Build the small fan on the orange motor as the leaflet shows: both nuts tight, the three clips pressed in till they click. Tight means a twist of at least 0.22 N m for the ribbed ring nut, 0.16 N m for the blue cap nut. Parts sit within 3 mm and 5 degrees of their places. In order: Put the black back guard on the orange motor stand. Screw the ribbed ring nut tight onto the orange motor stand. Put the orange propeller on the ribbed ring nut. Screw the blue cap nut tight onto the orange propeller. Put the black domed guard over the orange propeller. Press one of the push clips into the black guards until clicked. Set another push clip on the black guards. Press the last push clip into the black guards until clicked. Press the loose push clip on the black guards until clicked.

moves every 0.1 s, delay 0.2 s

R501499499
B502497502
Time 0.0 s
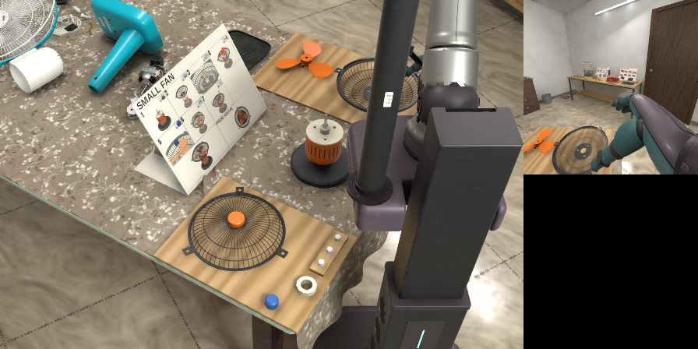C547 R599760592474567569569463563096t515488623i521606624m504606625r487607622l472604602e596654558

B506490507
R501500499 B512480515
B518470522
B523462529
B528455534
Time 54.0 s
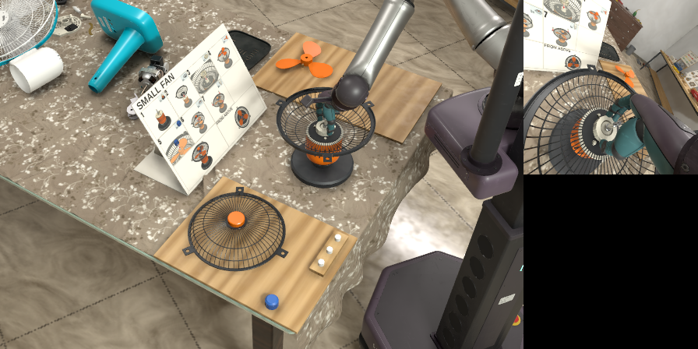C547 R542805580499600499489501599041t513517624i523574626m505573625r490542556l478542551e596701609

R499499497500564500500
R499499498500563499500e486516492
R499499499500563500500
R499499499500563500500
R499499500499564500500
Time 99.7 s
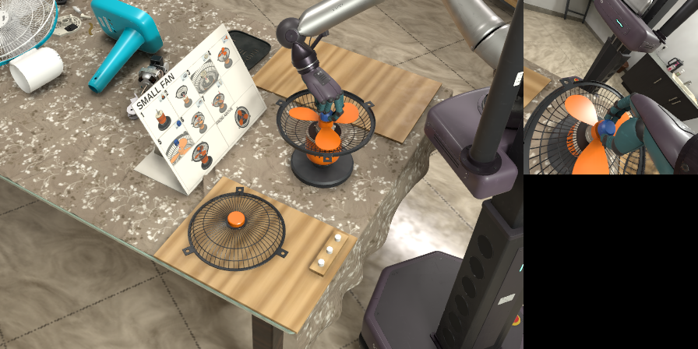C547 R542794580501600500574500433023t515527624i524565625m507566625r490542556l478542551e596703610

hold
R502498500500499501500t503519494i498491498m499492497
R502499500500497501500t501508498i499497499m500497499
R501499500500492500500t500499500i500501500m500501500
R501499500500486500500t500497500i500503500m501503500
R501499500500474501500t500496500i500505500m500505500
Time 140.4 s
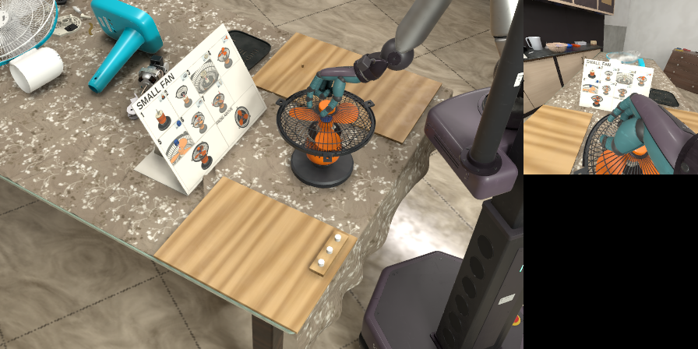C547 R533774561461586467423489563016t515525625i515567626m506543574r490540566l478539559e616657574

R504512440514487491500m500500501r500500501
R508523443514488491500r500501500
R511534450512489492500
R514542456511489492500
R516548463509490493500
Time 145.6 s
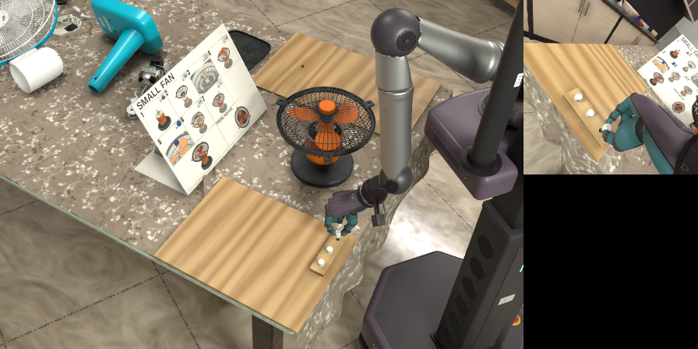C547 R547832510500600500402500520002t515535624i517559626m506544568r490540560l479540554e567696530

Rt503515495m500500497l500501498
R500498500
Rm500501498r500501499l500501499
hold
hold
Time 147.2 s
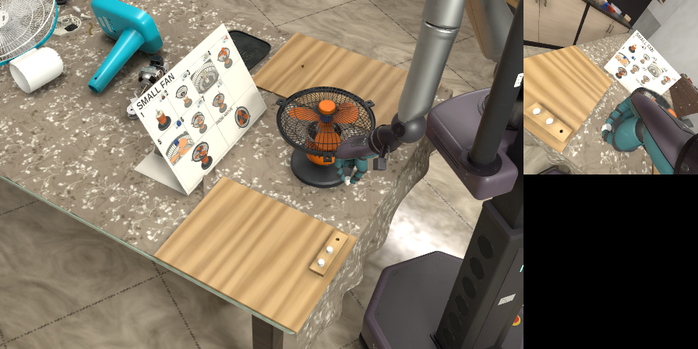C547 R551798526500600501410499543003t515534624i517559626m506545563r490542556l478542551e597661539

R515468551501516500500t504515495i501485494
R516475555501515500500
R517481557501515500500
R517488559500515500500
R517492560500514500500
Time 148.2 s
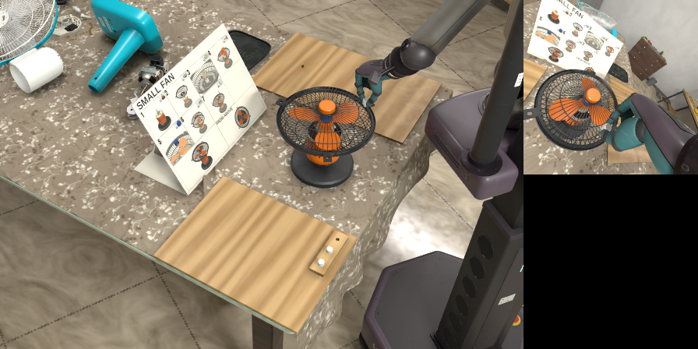C547 R566776575500600502440499580003t518534624i516559625m506545563r490542556l478542551e629648548

R512516539501509500500
R507526522
R504531510500502500500
R502528501
R501522499
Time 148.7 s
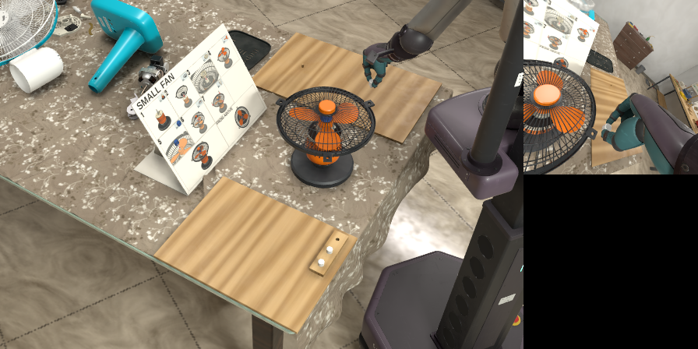C547 R573779595501600502453498588003t517534624i516559625m506545563r490542556l478542551e622650554

R502513499
R502507500
R501503500
hold
hold
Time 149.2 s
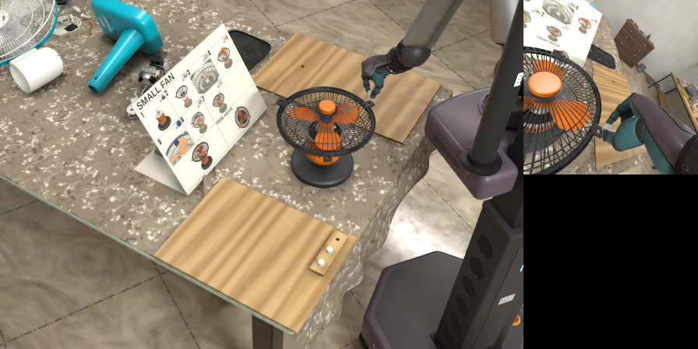C547 R573790596501600502453499589003t517534624i516559625m506545563r490542556l478542551e612655561

hold
hold
hold
R502499499t500515495
hold
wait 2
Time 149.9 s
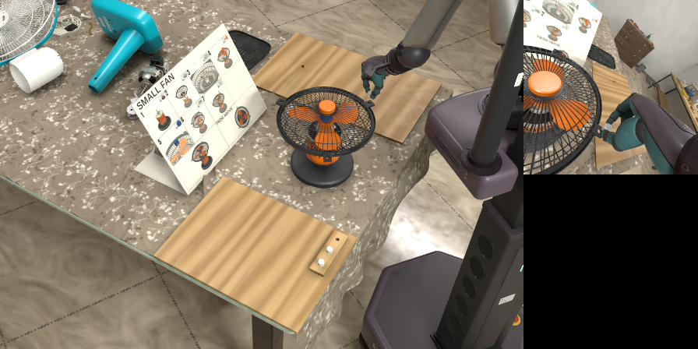C547 R573790596501600502453498588003t516534624i516559625m506545563r490542556l478542551e612655561

R502504499501500499500
R502508500
R501511500501500498500
R501510500
R501509499501500499500
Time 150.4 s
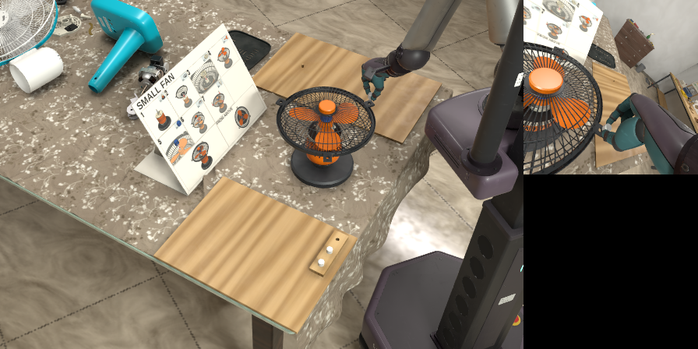C547 R573792596502600503454498589003t516534624i516559625m506545563r490542556l478542551e610656562

R502507499
R501505500
R501504500
R501503500
hold
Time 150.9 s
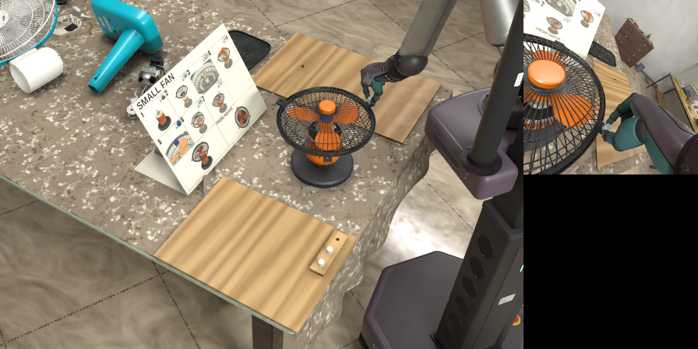C547 R573796596503600504454498589003t516534624i516559625m506545563r490542556l478542551e606659564

hold
hold
R502502499t501522491i504478491
R502504499t502525490i505475489
R502506500t502526489i505474488
R502507500
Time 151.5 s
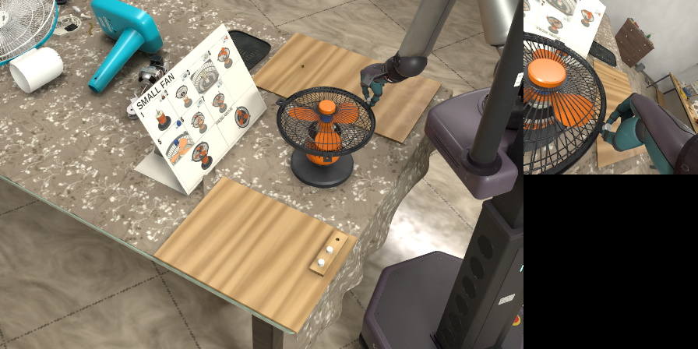C547 R573796596503600504454498589003t516535624i516559625m506545563r490542556l478542551e605659565

R502508500
R502508500
R502508500
hold
hold
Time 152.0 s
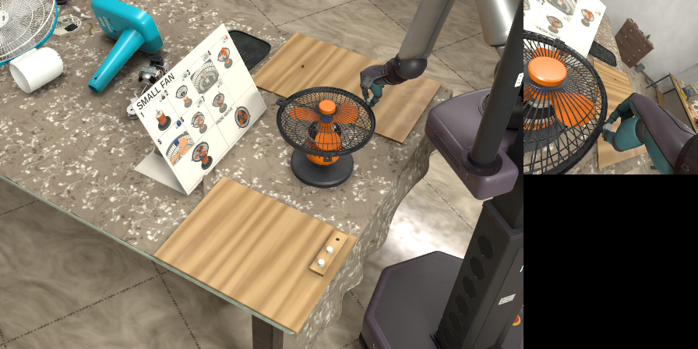C547 R573798596503600504454497589002t516535624i516559625m506545563r490542556l478542551e603660566

R502504499
R502501499
R502499499
R503497499
R503497499
hold
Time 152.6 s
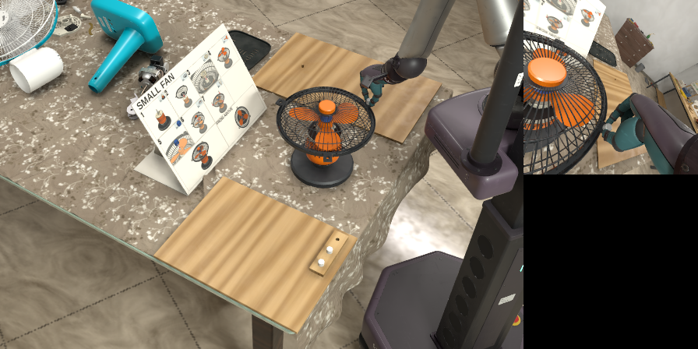C547 R573797596503600504454498589002t515535624i516559625m506545563r490542556l478542551e604660566

hold
R502499499t502520493i504480492
R502500499t500507498i501493498
Rt500499500i499501500
R501499499t499497500i498503500
R502495500t500495500i499504500
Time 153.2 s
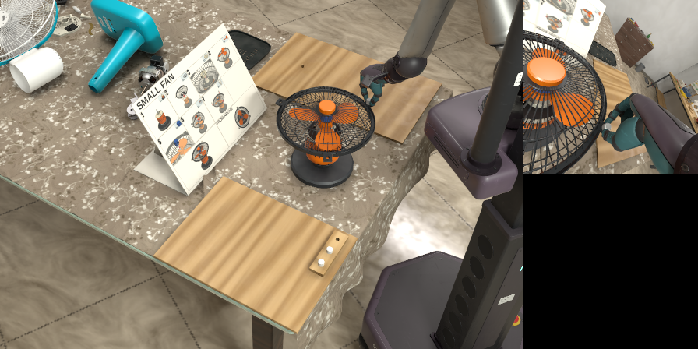C547 R573797596503600504454498589003t516535624i519560626m506545563r490542556l478542551e604660565

R502491500t500493500i499505499m500499505r500500503l500499501
R501483500t500495500m500499504r500499504l501498505
R501478499i499502500m500499508r500498507l500499504
R501476499r500499504
R501479499m500501504r500501503l500500502
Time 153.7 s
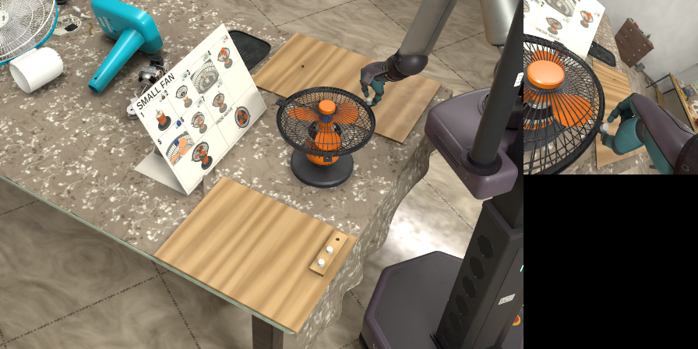C547 R573794596503600504454498589012t515528624i516566625m506544566r490542559l478540553e607658563

R501486499i500499500m500500502r500500502
Rm500500502r500500502
Rl501500502
Rm500500502r500500502
hold
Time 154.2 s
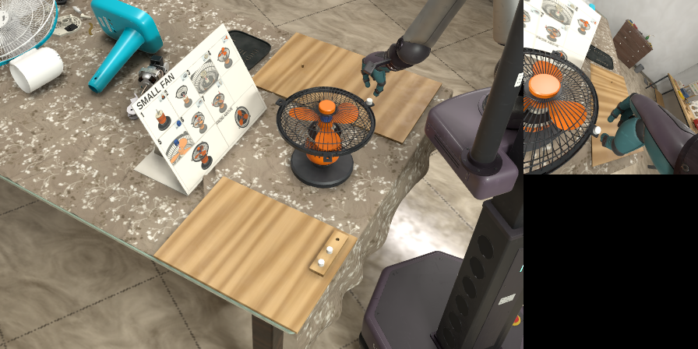C547 R573786596503600504454498589013t515527624i515567626m507543572r490541564l478540557e615653557

R500499498r500499501l500500501
R498494489500498500500l500499501
R494488476500496500500
R489482461499494501500
R486479450499492501500
R484480444499491500500
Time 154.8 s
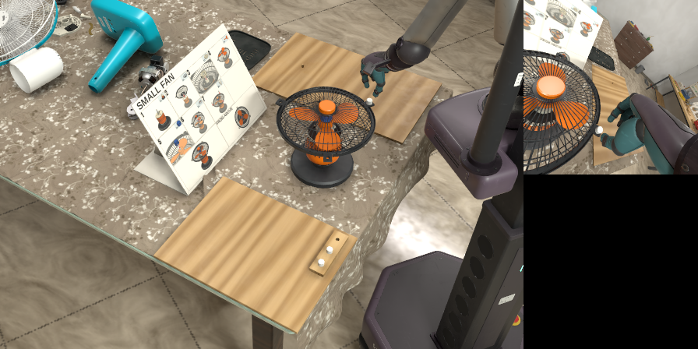C547 R572785593503600504452498588013t515527624i515567626m507543574r490540566l478539559e617652555

R484482442499490500500
R483485441499490500500
R483488441499490500500
R482491440499490500500
R482495440498490500500
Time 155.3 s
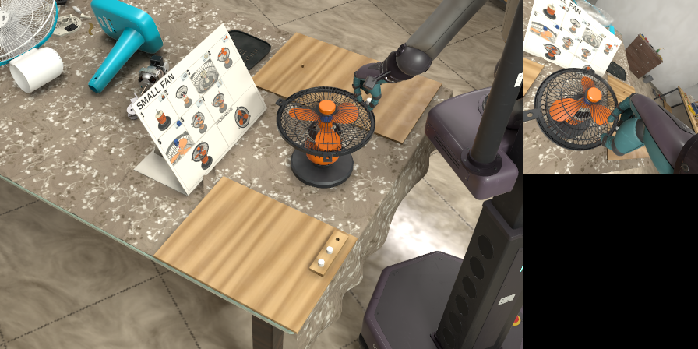C547 R564776568502600503440498580013t515527624i515567626m507543574r490540566l478539559e626649547

R482502440498490500500
R483508441498491500500e471507487
R483517443499491500500
R484524445499491501500
R486533450499492501500
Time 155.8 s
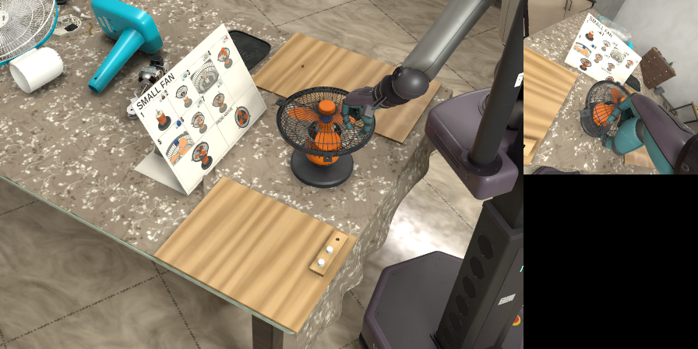C547 R555775541502600502429500570013t515527624i515567626m507543574r490540566l478539559e620650543

R487540454499493501500
R488546459499493501500
R489549463499493501500
R491552467499494501500
R492554470499495500500e459545468
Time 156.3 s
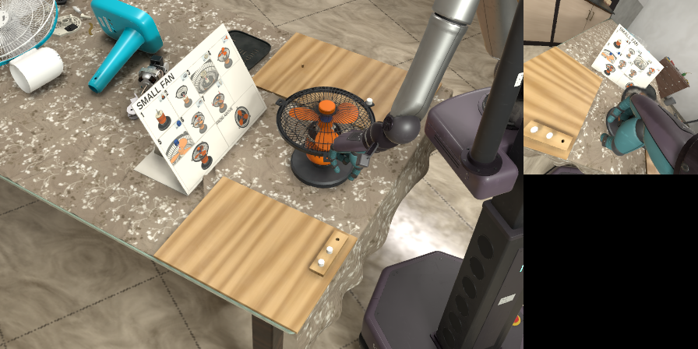C547 R547791519501600502421500561013t515527624i515567626m507543574r490540566l478539559e598661534

R493556473499496500500e463548467
R493555475499496501500
R495547479499496501500
R496537484
R497523490500498501500
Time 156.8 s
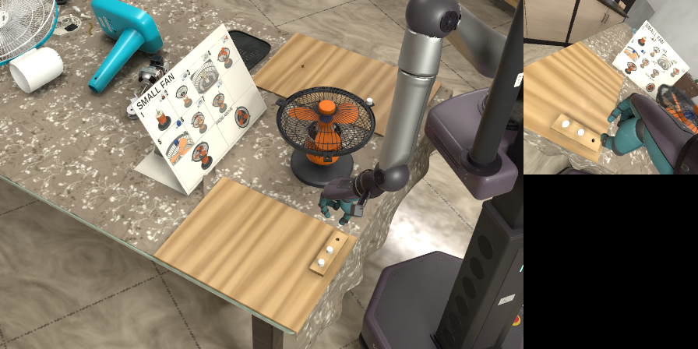C547 R542815505501600501416500554013t515527624i515567626m507543574r490540566l478539559e579681520

R499513494
hold
hold
hold
hold
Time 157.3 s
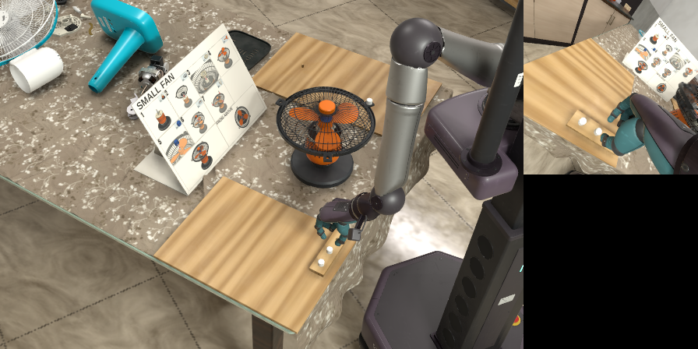C547 R541826500500600501414500552013t515527624i515567626m507543574r490540566l478539559e574691515

hold
R500500501
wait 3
R501506501
R501513501
R501520501
R501522500
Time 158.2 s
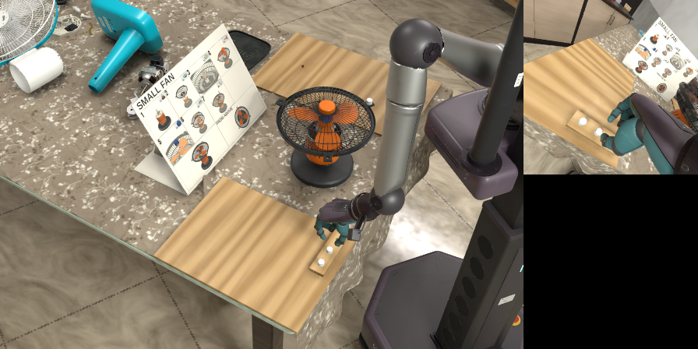C547 R541827500500600500414500552013t515527624i515567626m507543574r490540566l478539559e574692514

R501519500
R501514501
R500508501499500500500
R501504501
hold
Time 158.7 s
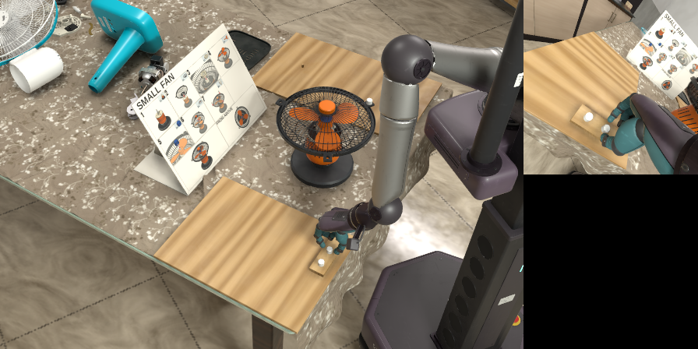C547 R541835501500600501414500552013t515527624i515567626m507543574r490540566l478539559e570699512

hold
hold
Rt499504500i500494500
hold
R500499500500499500500t500504500i500499499
Rt500504500i500500499
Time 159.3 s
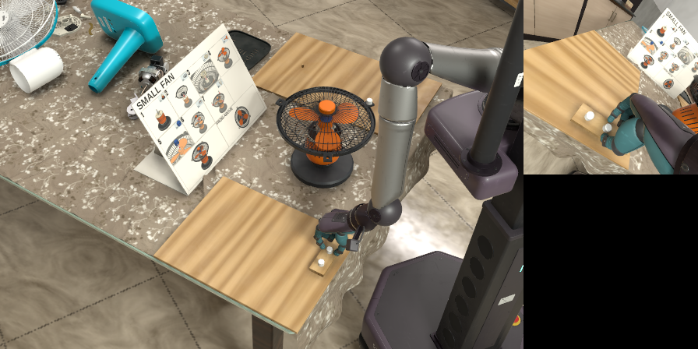C547 R541837501500600500414500552012t515528624i515566626m507543574r490540566l478539559e570700512

hold
Rt500504500
R501500501500501500500t501500500
R501499501t501505498i501493498m500500499r500500499l501500499
R501498501t501506498i501492498m500500497r500500497l501501498
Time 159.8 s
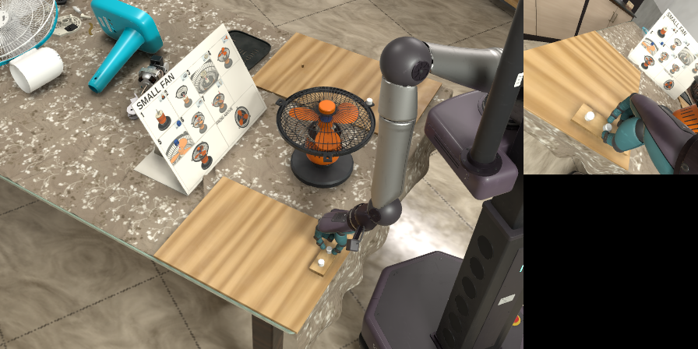C547 R541836500500600500414500551006t515533624i515565625m507543574r490540566l478539559e570700512

R501495501t500506498l501500497
R500490501t500507499i501494499m500500497r500500497
R500486500t500508498i501493498m500500497r500500497l500500498
R500482500t501509498i501492498m500500497r500500497l500501498
R501481500t501511497i501490497m500500497l500501498
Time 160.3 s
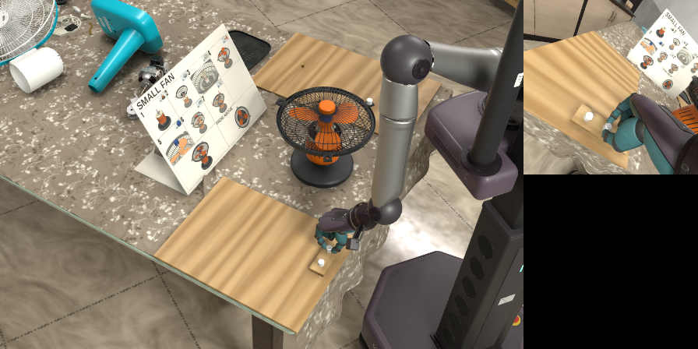C547 R541835501500600500414500552003t515535624i516562625m507543571r490540563l479539557e570699513

R501484501t501512496i502489497m500500497r500501498l500501498
R501490501t501513496i502487496m500500497r500501498l500501498
Rt501514495i502486495m500500497r500501498l500501498
R501498500
Rm500501498r500501498l500501498
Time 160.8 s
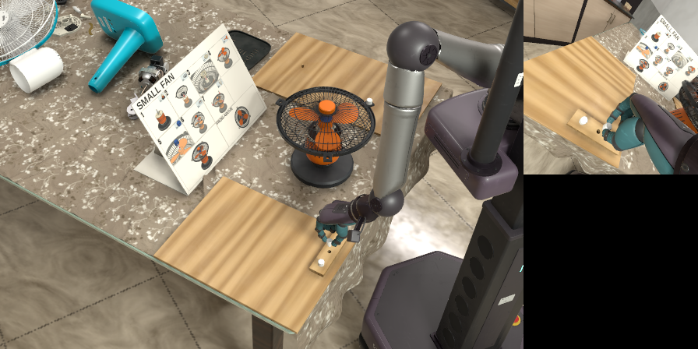C547 R541828501500600500415500552002t515536624i516562625m507544567r490541559l478541553e573693515

hold
hold
R505489506500498500500m500501499r500501499
R509477512500495501500
R514462519500492501500e520462516
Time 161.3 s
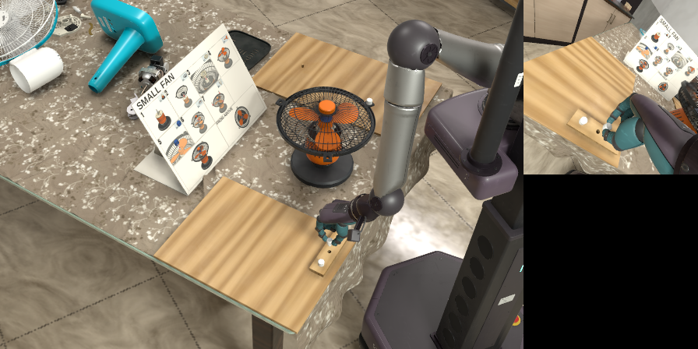C547 R541828501500600500414500552002t515536624i515561625m507545564r490542557l478542551e573692515

R518454523500490501500e528454521
R519450526500489501500
R519450528500489501500
R515451531500488501500
R510452535499487501500
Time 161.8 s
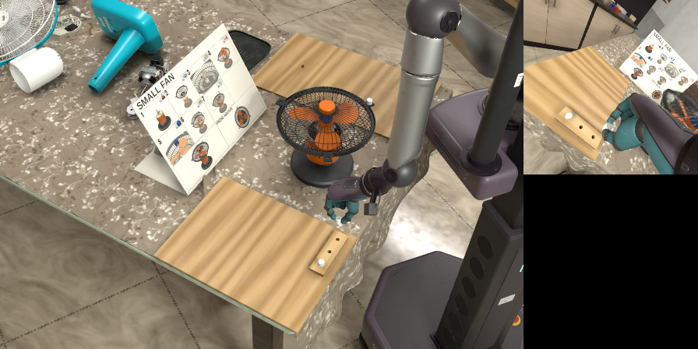C547 R546814507499600500410499543003t515536624i515561625m507546563r490542556l478542551e583676522

R503456541499486501500
R497461545500486500500
R488469549500486501500
R482477550500487501500
R478490549500488501500
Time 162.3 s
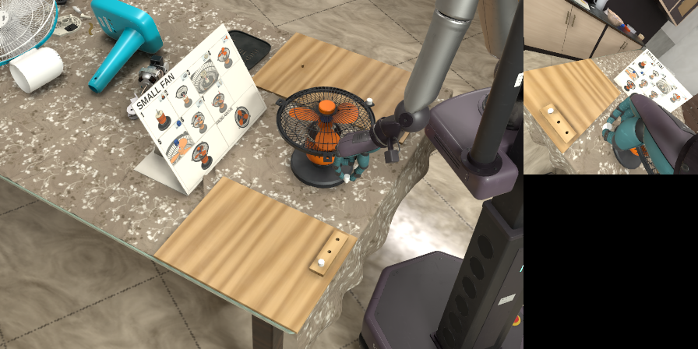C547 R550791524497600499402498522003t515536624i515561625m507546563r490542556l478542551e603657539

R477500543500490500500
R483509529500494500500
R491513514500497501500
R499511503
R501507499
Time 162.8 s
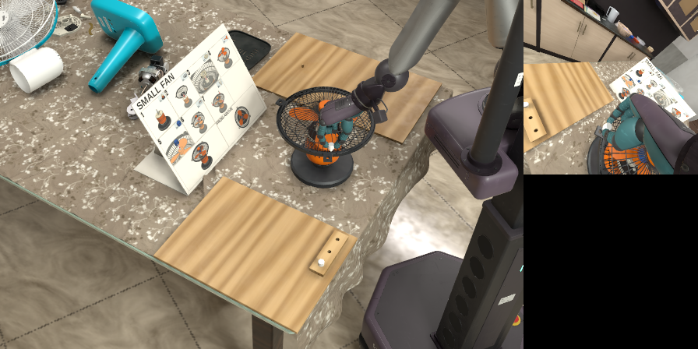C547 R542787543497600498400497506003t515536624i515561625m507546563r490542556l478542551e607656557

hold
R501501500
hold
hold
hold
